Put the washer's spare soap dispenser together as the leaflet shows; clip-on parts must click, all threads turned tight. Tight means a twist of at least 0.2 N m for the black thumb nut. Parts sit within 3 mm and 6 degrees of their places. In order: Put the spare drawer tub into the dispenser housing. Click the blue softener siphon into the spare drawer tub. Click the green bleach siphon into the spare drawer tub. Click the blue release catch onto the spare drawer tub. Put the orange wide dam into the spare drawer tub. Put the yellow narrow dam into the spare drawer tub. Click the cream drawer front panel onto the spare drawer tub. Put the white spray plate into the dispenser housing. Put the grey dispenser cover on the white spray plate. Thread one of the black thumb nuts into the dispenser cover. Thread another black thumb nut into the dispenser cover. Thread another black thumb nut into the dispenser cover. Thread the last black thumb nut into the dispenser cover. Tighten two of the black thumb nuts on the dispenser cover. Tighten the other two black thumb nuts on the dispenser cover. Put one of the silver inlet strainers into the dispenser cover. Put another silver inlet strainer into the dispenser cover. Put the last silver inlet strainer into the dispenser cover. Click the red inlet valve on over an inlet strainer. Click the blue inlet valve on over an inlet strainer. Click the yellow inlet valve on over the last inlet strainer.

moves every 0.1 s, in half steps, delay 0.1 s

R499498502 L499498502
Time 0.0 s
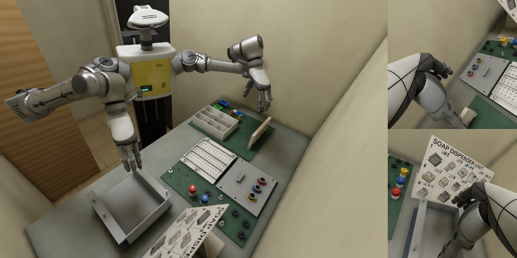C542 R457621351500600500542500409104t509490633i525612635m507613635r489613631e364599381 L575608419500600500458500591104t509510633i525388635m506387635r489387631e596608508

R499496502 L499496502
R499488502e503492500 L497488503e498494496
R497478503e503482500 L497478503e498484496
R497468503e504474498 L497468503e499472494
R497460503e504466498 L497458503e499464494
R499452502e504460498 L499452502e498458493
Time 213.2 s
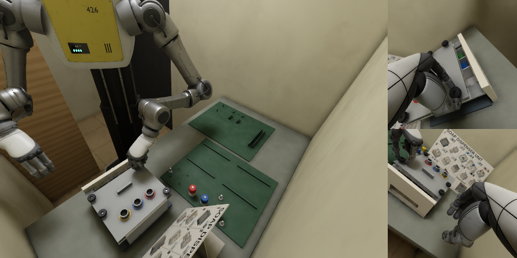C542 R384634341507600495581491441033t515526635i525575635m506576635r489576631e312626417 L457653362500600501556499583012t516467634i516428636m507452567r489453560e518617454

L498452501t499503500i500498500
L498440501t499506500i500495500m500501504r500501503
L499444503i500497500m500501506r500501506
L499464503t499504500m499500507r500501506
Lm499500507r500501506
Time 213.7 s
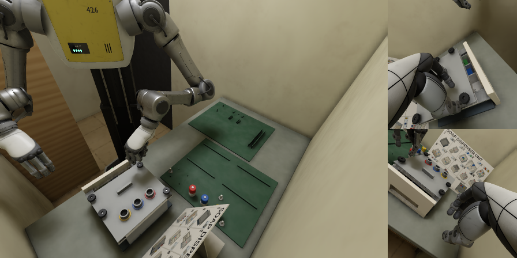C542 R384634341507600495581491441033t515526635i525575635m506576635r489576631e312626417 L457641362500600501556499583019t515473634i516424636m507453573r489455566e521615450

Lm500500506r500502505
Lm500501504
Lm500500502
Lm500500501r500500501 B500508500
B499521500
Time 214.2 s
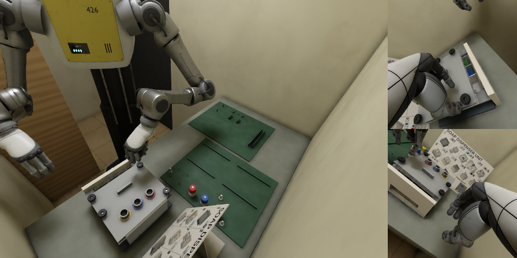C542 R384634341508600495581491442033t515526635i525575635m506576635r489576631e313626418 L457641362501600501556499583020t514474634i516424636m507453579r489457571e522615450

B499536500
B498547500
B498555500
B498559500
B498559500
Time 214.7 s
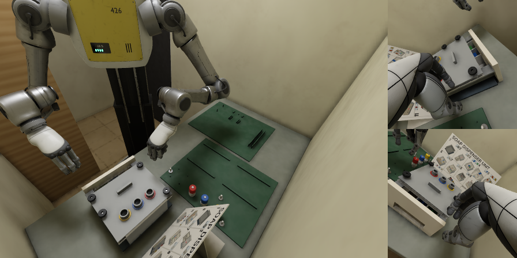C542 R409633347507600495581491442033t515526635i525575635m506576635r489576631e337626423 L483641368500600501556499583020t514474634i516424636m507453580r489457571e546615456

B497553500
B498544500
B499532500
B499517500
hold
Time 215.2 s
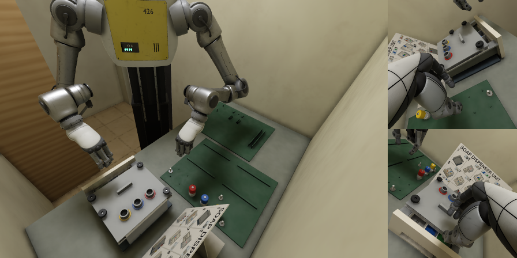C542 R430633352507600495581492441033t515526635i525575635m506576635r489576631e357626428 L503641373500600501556499583020t514474634i516424636m507453580r489457571e566615460

hold
hold
hold
hold
hold
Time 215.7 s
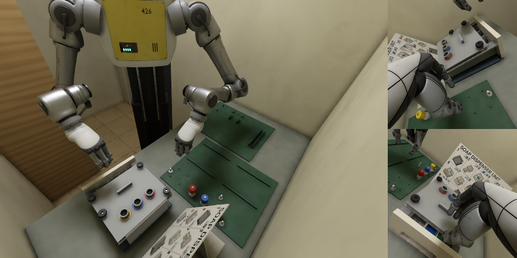C542 R428634352507600495581491441033t515526635i525575635m506576635r489576631e357626428 L502641373500600501556499583020t514474634i516424636m507453580r489457571e566615460

hold
hold
hold
E490502
E465508
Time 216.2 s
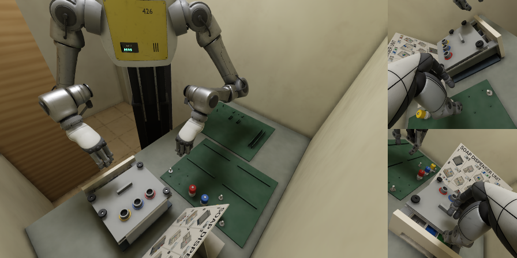C542 R428634352507600495581491441033t515526635i525575635m506576635r489576631e357626428 L502641373500600501556499583020t514474634i516424636m507453580r489457571e566615460

E431517
E401525
E384530
E385529
E406524
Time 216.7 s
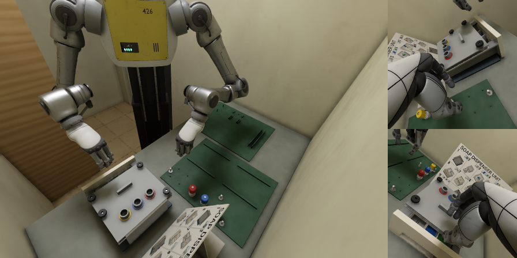C542 R428634352507600495581491441033t515526635i525575635m506576635r489576631e357626428 L502641373500600501556499583020t514474634i516424636m507453580r489457571e566615460

E440515
hold
hold
hold
hold
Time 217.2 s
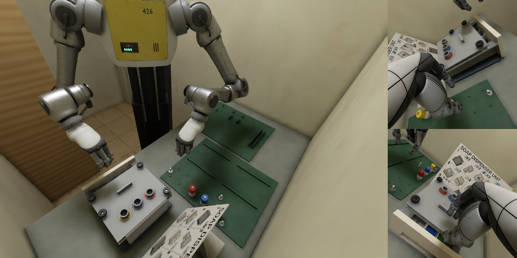C542 R428634352507600495581491441033t515526635i525575635m506576635r489576631e357626428 L502641373500600501556499583020t514474634i516424636m507453580r489457571e566615460

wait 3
Lt499504501i500495501m499500505
Lt497514502i502484502m499496523
Lt496526501i505474501m498472546
Lt495529498i505473498m498446546
Lt497521497i507481497m501446527
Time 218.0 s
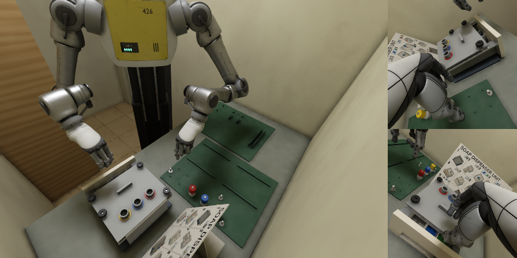C542 R428634352507600495581491441033t515526635i525575635m506576635r489576631e357626428 L502641373500600501556499583073t510500635i521396637m504425628r489457571e566615460

Li505491498m502463507
Lm502483500
hold
Ri500501500
Rt499496501i501506502m500502501r500499500
Rt497485502i501517503m500511502r499486493
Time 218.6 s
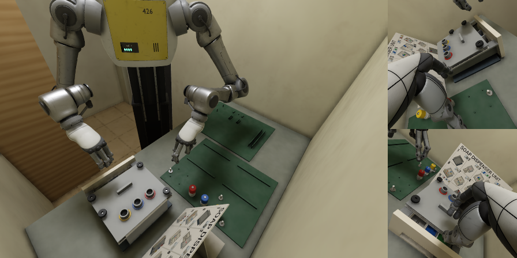C542 R428634352507600495581491441034t514526635i525576635m506576635r489576631e357626428 L502641373500600501556499583104t509510633i526387635m507387635r489457571e566615460

Rt496474501i501528501m500524502r499471474
Rt495471498i500527498m500530500r500470452
Rt497480497i500518497m500524498r500484456
Rr501499474
Rt500496499r501501489
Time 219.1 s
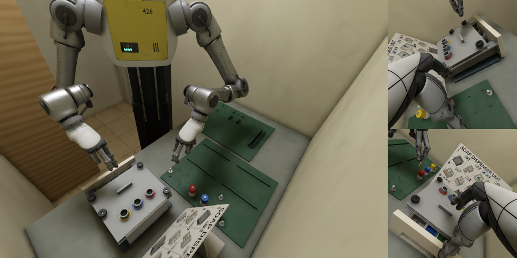C542 R428634352507600495581491441102t509492634i526611636m506610636r488542579e357626428 L502641373500600501556499583104t509510633i526387635m507387635r489457571e566615460

Rr501501494
Rt501504501i500501500m500499500 L497496501t501496501i500502501m500502501
R497498501500496500500t501508501i500497500m500495500 L491488501500496500500t501493501i500505501m500506501
R494498498500488500500t502510501i500493500m500492500 L479474498500488500500t502490500i500508500m500509500
R485500488500470500500t502510500i500491500m500490500 L450448491500470500500t502490500i500509500m500510500
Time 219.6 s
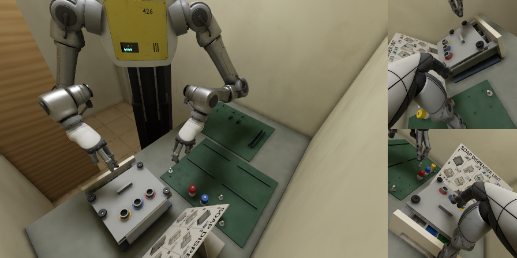C542 R428634352507600495582491443096t510496634i526608636m506609636r490544571e355625427 L501639373500600501554499584096t510504634i525392636m507392636r489457571e564616459

R478500480501452503500t502509500i500490500m500490500 L419430483498452499500t502490500i500509500m500510500
R470500471501434503500t501509500i500490500m500489500e439442416 L385444474499436497500t502490500i500510500m500510500
R467498463502424501500t502509500i500490500m500489500e450434403 L367474471501426498500t502490500i500510500m500511500
R471496459502418501500t502510500i500490500m500489500e469432393 L363516472501422498500t502490500i500510500m500511500
R477494459501418503500t501509500i500490500m500490500e492436389 L374552476499428497500t502490500i500510500m500511500
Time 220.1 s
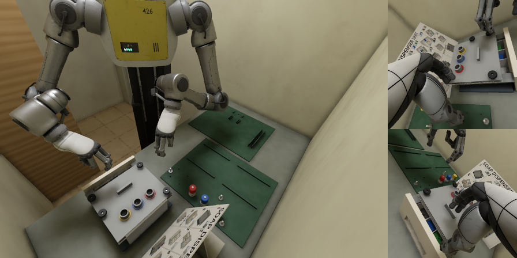C542 R422634345506600500600494493064t512512634i526592636m506591636r490544571e342611405 L475629366499600501505499600063t512488634i525408636m507409636r489457571e524629441

R487494456499418502500t501509500i500490500m500490500e515440390 L403574485496444499500t502491501i500511500m500510500
R496494455499418502500t501509500i500489500m500490500e534442391 L436574492496464499500t501491501i500511500m500506500
R504494457499416502500t500502500i500495500m500495500e546436389 L471556497498482499500t500498500i500505500m500506500
R509496456499416504500t500503500i500496500m500496500e542412383 L491532501t501497500i500504500
R513496456499418504500t500503499i500497499m500498499e542392383 L499514502t500496499i500503499m500503499
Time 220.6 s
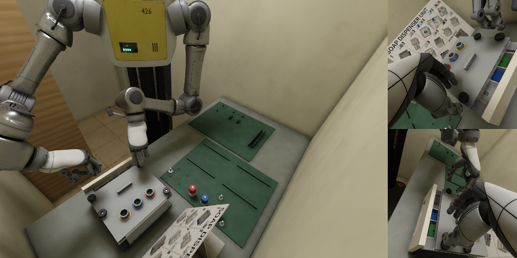C542 R420634333504600503577495564039t514522634i526577636m506578636r490544571e350593377 L456645363501600500468500595038t514476635i525423636m507422636r489457571e506631442

R513496462499418504500t501513497i499493498m500493498r500500498e553388394 Lt500499500i500501500
R512494475497420501500t500502500i499500500m500499500r499500500e559396411 Lt500499500m500501500
R510496485496420500500t500504500i500498500m500498500e558404428 L501498503500498500500t500501500
R507506494496418500500t499495501i501503501m500503501r500500501e559416442
R504518501497420501500e561432455
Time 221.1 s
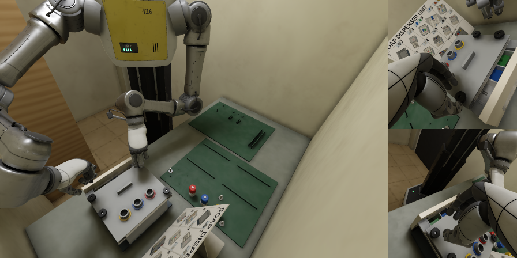C542 R422634325501600502512498599028t515530634i525573635m506573635r489544571e363567355 L456646363500600500467500595034t514474634i525424636m507424635r489457571e506631443

R501540503497430501500e557466471
R503554503497442501500e552490484
R502548505497462501500e538504491 L501498503
R503528503497480501500
R500512504
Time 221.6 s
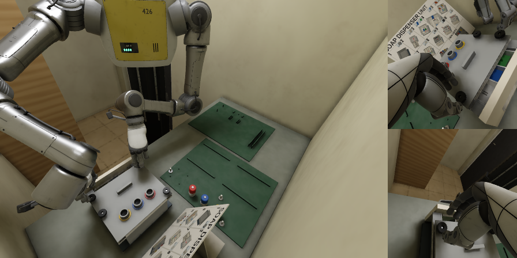C542 R422645325500600501461499592034t515526634i526575635m506576635r489544571e373563351 L456646363500600500467500595034t514475634i525424636m507425635r489457571e506631442

R500502504498498499500
hold
R503498503
hold
hold
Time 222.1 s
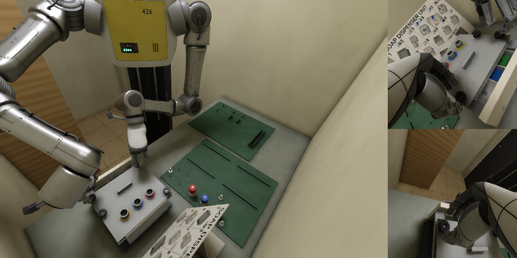C542 R422646325500600500459500591034t515526634i526575635m506576635r489544571e373563351 L456646363500600500467500595034t514475634i525424636m507425635r489457571e506631442

R503498503 L503498503
R507498505 L505498504
hold
hold
hold
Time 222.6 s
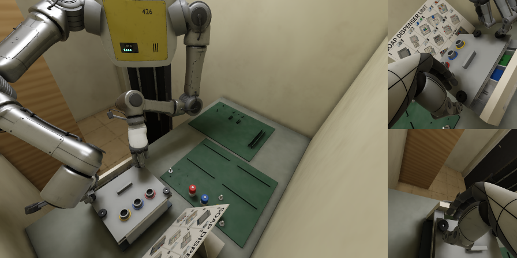C542 R423646325500600500459500591034t515526634i526575635m506576635r489544571e373563351 L456646363500600500467500595034t514475634i525424636m507425635r489457571e506631443

R500510500 L500504500
R498522499 L501512498
R497528501 L502524501499500502500
R499526502 L501530503
R501516503 L501526503
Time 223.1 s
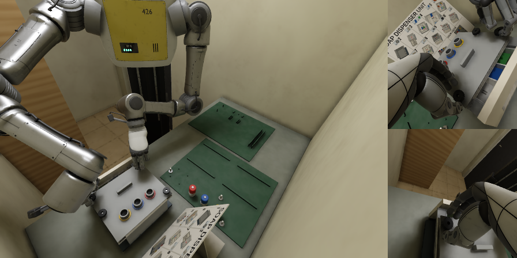C542 R422652324500600500459500591034t515526634i526575635m506576635r489544571e375566352 L456651362500600500467500595034t514475634i525424636m507425635r489457571e507631444

L501516503
hold
L501500503
hold
hold
Re505512504
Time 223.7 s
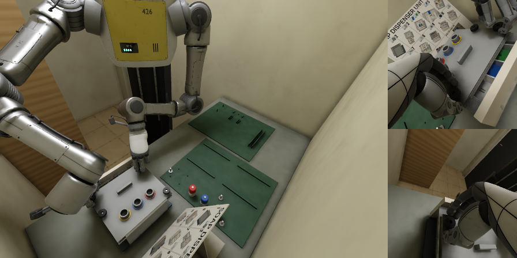C542 R423653324500600500459500591034t515526634i526575635m506576635r489544571e375567352 L456653362500600500467500595034t514475634i525424636m507425635r489457571e507631445

Re501536513
Re502556522
Re504564527
R501498503e511564528
Re515560527
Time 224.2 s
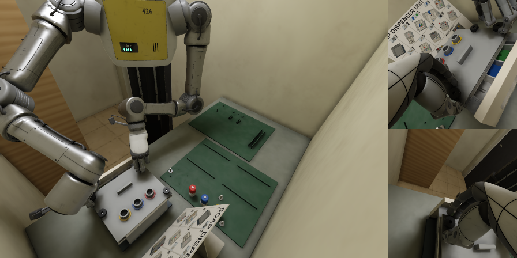C542 R423652324501600500459500591034t515526634i526575635m506576635r489544571e375580358 L456653362500600500467500595034t514475634i525424636m507425635r489457571e507631445

Re514540518
R501498503499500502500
hold
R501498503
hold
Rt500501500i500499500m500499500 Lt500499500i500502500m500501500
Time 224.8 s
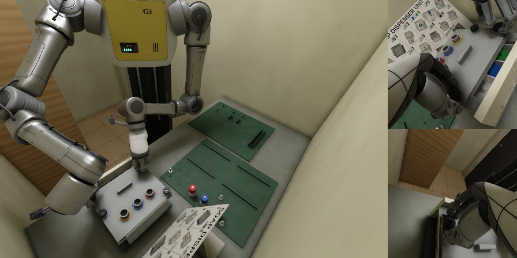C542 R423653324500600500459500591034t515526634i526575635m506576635r489544571e376585360 L456653362500600500467500595034t514475634i525424636m507425635r489457571e507631445

Rt501504500i500495500m500495500 Lt501495500i500506500m500505500
R501500503e504492495 Li500506500m500505500
Rt501504500i500495500m500495500e505490493 L501500503501500498500t501495500i500506500m500505500
Rt500503501i500495500m500495500 Lt501496500i500506500m500505500
Rt500503501i500499500m501500500 Lt501496500i500502500m500505500
R501498503500502500500t501504500 L503498503500502500500t501496500m500501499
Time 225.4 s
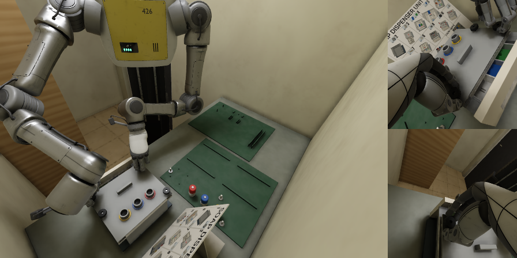C542 R422653325500600500459500591023t515531634i526570636m506570636r489544571e376584360 L456653362501600500467500595021t515468634i526431636m507431636r489457571e507631445

R501498503500522500500t501506500e495484491 L503498503500524500500t500496498i499506498m500503498r500500499e536498491
R501498503500548500500t501506500e482466484 L503500503500552500500t501490497i499510497m500506497r500500497
R499498502500574500500t500505499i499496499m499497499e464450482 L504498501499580502500t501484495i498512497m500509497
R499498502500594500500t501510496i499493498m499493498r500500498e446464496 L504498501499600502500t501484495i498511497r500500497
R499498504501604498500t501516494i498489497m499490497r500500497 L504498501499612502500t501484495r500500497
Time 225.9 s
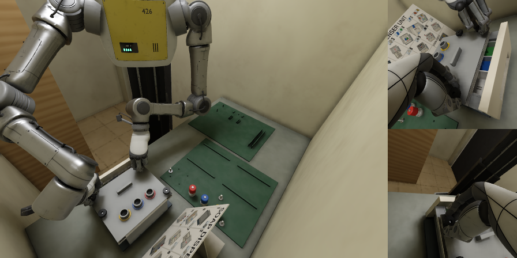C542 R422653324499600500499500600020t516535635i526570636m507571636r489544571e368576357 L456653362501600500511500599018t516467634i526433636m507433635r489457569e527628439

R499496504501606498500t501516494r500500497 L504498501502614501500t501484495r500500497
R499496504499608497500t501517494r500500497 L504498501502616501500t501484495r500499497
R499498504499606497500t501517494m500493497r500500497 L504498501503616503500t501484495r500499497
R499496504499606497500t501517495r500500497 L504498500503614503500t501484495r500499497
R499496504499608497500t501517495r500501497 L504498500503614503500t501484495r500499497
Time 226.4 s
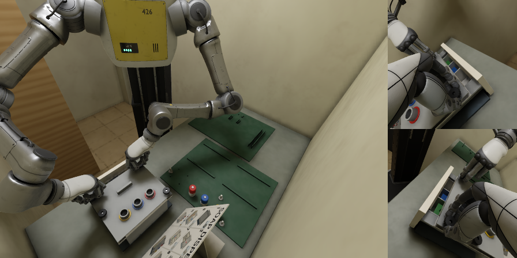C542 R422653325499600501581501558018t516535634i526569635m506569635r489544566e345580370 L456653362502600499592499540018t516467634i526433636m507433635r489456563e555603413

R499498504499608497500t501517494r500501497 L504498500504614501500t501484495e496376374
R500498504497606497500t501517494r500501497e443534574 L503498497504612501500t501484495r500499498
R502498505497606497500t501516495 L503498497502614501500t501485495r500499499
R504496506496606499500t500516495r500501498e490586591 L501498498502616501500t501485495
R505496504496606499500t500516495 L501498498503616499500t501485496
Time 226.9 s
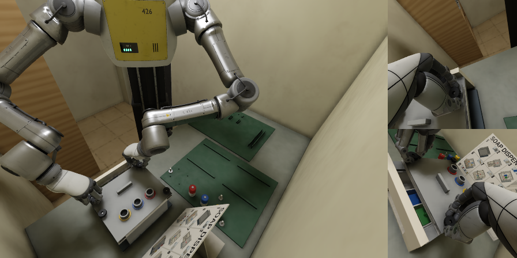C542 R421653325499600502594501465018t516535634i526569636m507569635r489545561e332591390 L456654362500600498581499441017t516466633i526432636m507433635r489454560e544580387

R505496504496606499500t500517494r500501499 L500496500503614499500t501485496
R503496503496594499500t500517494 L500496500501600498500t501485496
R504496501497576501500t500517494 L500498500501580498500t501485495
R504496501497548503500t500517494 L500498500499550497500t501485495
Rt500517495 L500498500499520497500t501485495
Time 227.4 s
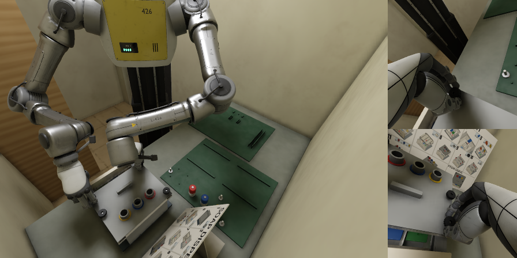C542 R422653326501600501540501408018t516534634i526568635m506568635r489546560e346613406 L456653362499600500508500400018t516466634i526432636m507433635r489454560e524575378

R502496501497504501500t500518495 L500498500t501485496
Rt500518495 Lt501485496
Rt500515495i499493498m500495498 Lt500487496i499509497m500506497
Rt500506498i500497499m500498499 Lt500495499i499504499m500503499
R502496501t500499500i500501500m500501500 Lt500500499i499500500m500500501
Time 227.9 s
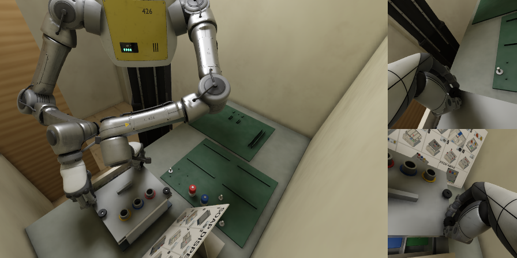C542 R422653326500600500536500407018t516534634i526568635m507568635r489546560e346614407 L456653362500600500503500400018t516466634i526432636m507433635r489454560e523575377

R502496501500480500500 L500498500500480500500t500501500i500499500m500499500
R501496503500452500500m500501500 L502498501500454500500t500501500
R499498502500424500500t500500499i500501500m500501500 L504498501498426499500t500501500i500500499m500499499
R500498500500406500500t500499499i500503500m500503500 L504498501497406501500t500502500i499498500m500498500e586518534
R500498500502396501500t499494500i500506500m500506500r500499502 L504500501499396502500t499506500i499494500m500494500r500501502
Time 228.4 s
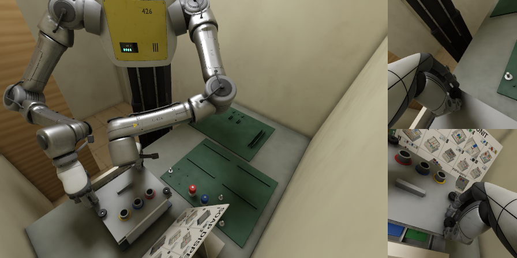C542 R422653325500600500570500428023t515531634i526570635m506570635r489546560e335599397 L456653361501600499542499409023t515468634i526429636m507430635r489454560e535578382

R500496500503394499500t499493500m500505500r500499506e479384399 L506500502499394502500i499493499r500501506
R498496499503394499500t499496500m500502500r500497507 L507498505499394504500i500496499m500497500r500503507
R500494500503396499500r500498507 L504496506499394504500i500500499r500502507
R502492501503394499500t500501500r500499505 L502498507499394504500i500501500r500501505
R503494503503392499500 L499498508497394503500i500501500e531592602
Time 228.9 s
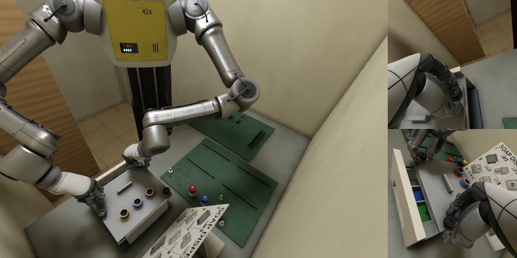C542 R422654324499600499599501516034t514526634i526575635m506575635r489543569e338578374 L457653361502600501599498484034t515474634i525424635m507425636r489457569e556588398

R503496503504392500500 L499498508497394503500e499618618
R504496501504394501500r500500501 L499498508497394501500i500501500e466624620
R504496501502394501500 L500500504496394499500
R504496501501394503500 L499500504496392499500
R503498503501392503500 L498498506496392499500
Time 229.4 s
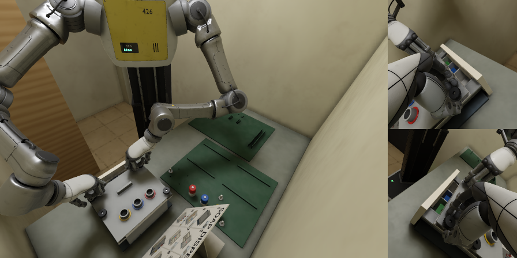C542 R422653324501600499542500591033t515526634i526575635m506575635r489543571e361576360 L457653362500600502570499572033t515474634i525425635m507425636r489457571e546617428

R503498503500394504500 L498498506496394499500
R503498503500408504500e571482472 L499498504497408497500
R503498503500426504500e553470474 L497500503498426495500
R503498503501454503500 L497498503498454495500
R503498503501480503500 L499498504
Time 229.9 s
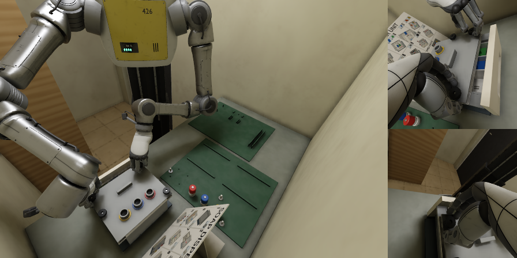C542 R423653324501600500463500593033t515526634i526575635m506575635r489543571e375571353 L456653362499600500496499600033t515474634i525425635m507425636r489457571e520630441

L501500503499496497500
hold
L501498503
Re503518508
Re501542520
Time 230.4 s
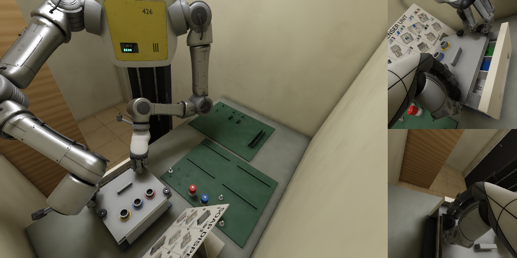C542 R423653324500600500459500591033t515526634i526575635m506575635r489543571e375572354 L456653362500600500492500600033t515474634i525425635m507425636r489457571e519630442

Re505556526
Re508558529
Re513554527
Re512536520
hold
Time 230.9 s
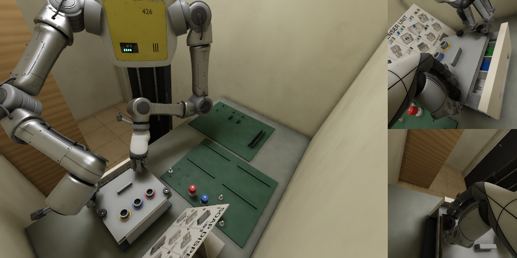C542 R423653325500600501459499591033t515526634i526575635m506575635r489543571e376585360 L456653362500600500492500600033t515474634i525425635m507425636r489457571e519630441

R501498503
hold
hold
R501496503498500499500i500499500 L501498503m500501499
R499494502t501504500i500496500m500496500e498490495 Lt500497501i500503501m500505500
Rt501505500i500495500e500488494 Lt501496500i500504500
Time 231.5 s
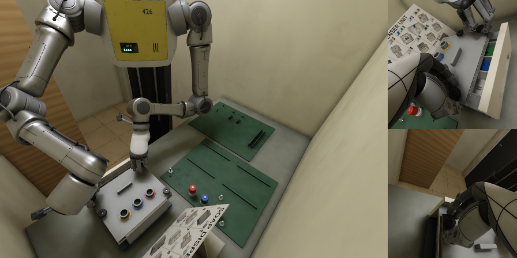C542 R423653324500600500459500591032t515526634i526575635m506575635r489543571e375585360 L456653362500600500492500600033t515474634i525425635m507426635r489457571e519630441

Ri500495500m500496500 L501498503t501496500i500505500m500505500
Rt501504500i500495500m500496500 Lt501495500i500506500m500505500
R501498503500504500500i500494500m501500500 L501498503500504500500i500505500m500505500
R502498501500526500500t501503500i499500500m500501500e493480491 L501498503500526500500t501496500i500500499m500500499
R500498500500552500500t501503500m500501500e479460483 L501500503502552501500t500499500i500503499m500502499e571480472
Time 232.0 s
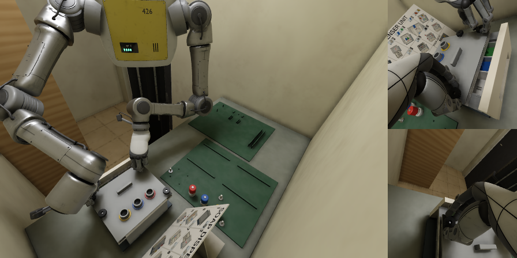C542 R423653325500600500462500593021t516533634i526569636m507571635r489543571e374583359 L456653362501600500495500600021t515468634i526431636m507431636r489457571e521629441

R500498500501578498500t500502500i499495499m500498500e458450486 L502498501502578501500t500494498i499506499m499506498
R501498503501598498500t500508498i499490498m500494498r500500498e442468501 L504498501501598503500t501488496i499509498m499509497r500500497
R499496502501606498500t501514496i498487497m500491497r500500497 L503498503501606503500t501483494i499510497m500509496
R499496502499606497500t501515495i498488496r500500497e421524542 L504498501501606503500t501483495m500508497r500500497
R499498502499608497500t501515495r500500497 L502498501501606503500t501484495r500500497
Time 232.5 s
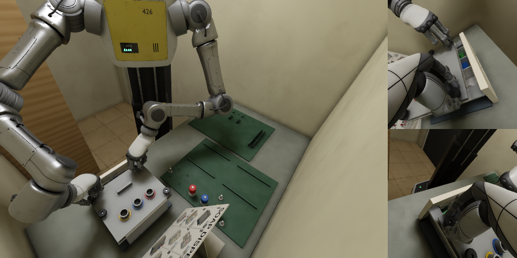C542 R422653324499600500539501592018t516535634i526569636m507570635r489543569e358578362 L456653362502600500568499574018t516466634i526433635m507433635r489457568e549614424

R499498502500608496500t501514495r500500497 L502498501501606503500t501484495r500500497
R499498502500608496500t501514495r500500497 L502498501503606503500t501484495r500499497
R499498502499606497500t501514495r500501497 L503498499504606501500t501484495r500499497e497376381
R499498502498606499500t501515495r500501497 L503498499504606501500t501483495r500499497
R501498503496606499500t501515495r500501497 L503496499502606501500t501484495r500499497
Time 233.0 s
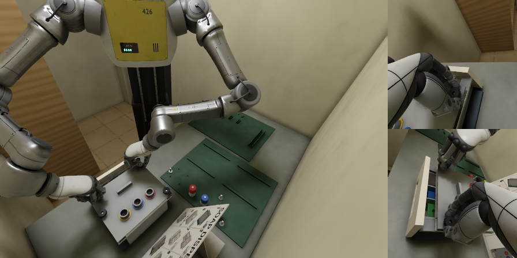C542 R422653325498600501598501519017t516535634i527568636m507569635r489544564e337583379 L456654362501600499599499486017t516466634i526433635m506433635r489456563e554583394

R503498503497606497500t501514496 L501496498502606501500t501484495r500499498
R503496503497606497500t501515496r500501498e496588591 L501498498503608499500t501484495r500499499
R504498501496606499500t501515495 L500498500503608499500t501484495r500499499
R504498501496604500500t501516495m499495498r500502499 L500498500501604498500t501485495
R504496501496590500500t502516494 L500498500501588498500t501485495
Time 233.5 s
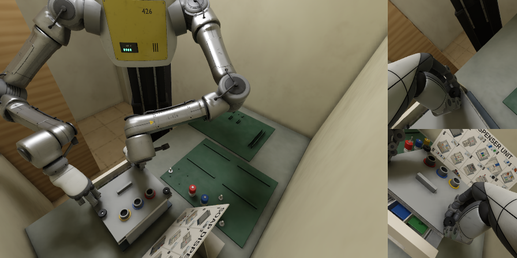C542 R422653325500600502571501430017t516534634i527567635m507568635r489546561e338605401 L456654362499600499544500410017t516466634i527433635m507433635r489454560e532575379

R502496501497572501500t502517494 L500498500501570496500t501485495
R502498501497542501500t502516494 L500498500499540497500t501485495
Rt502516495 L500496500499516497500t501484495
R502496501t502516495 Lt500485496i497510497
Rt502516495 L500498500t500485496
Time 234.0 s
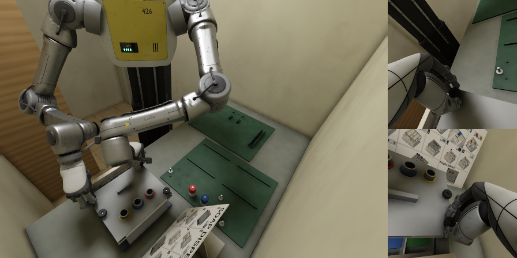C542 R422653326501600500535500406017t516534634i526567635m506568635r489547560e347615407 L456653362500600500503500400017t516466634i527432635m507433635r489454560e523573376

Rt501512497i498493498m500497499 Lt500489497i498508498m500506498
R500496500499500502500t500504499i499498500m500499500 Lt500496499i500503499m500502499
R500496500499496502500t500499500i500501500m500501500 L500498500500496500500t500501500i501500500m500500499
R500498500499474502500 L500498500500474500500m500500499
R500498500499446502500m500501500 L501498503498446499500t500501500i500500499m500499500
R499498502500420500500t500500499i500501500m500502500 L503498503497420501500i500499499e573514522
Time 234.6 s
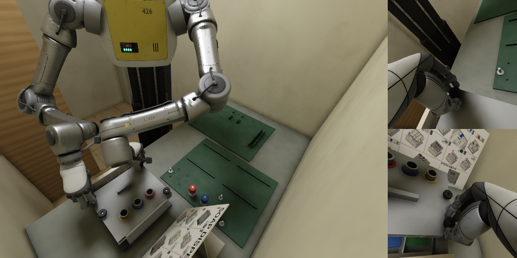C542 R422653325500600500547500412021t515531634i526568636m506569635r489547560e342610404 L456653361501600500516500401021t516467634i527430636m507431635r489454560e527575378

R499498502502404501500t500499500i500503500m500503500 L504500501499404502500t500503499i500497499m500497500
R500498500502396501500t499495500i500507500m500505500r500499503 L506500502499396502500t499506500i499494500m500494500r500501503
R498498499503394499500r500497506e486388400 L505498504499394502500m500495500r500502506
R498496499503394499500i499503500r500497507 L504498506499394504500i499498501r500503507
R500494500503394499500r500498506 L504498506499394504500r500501506
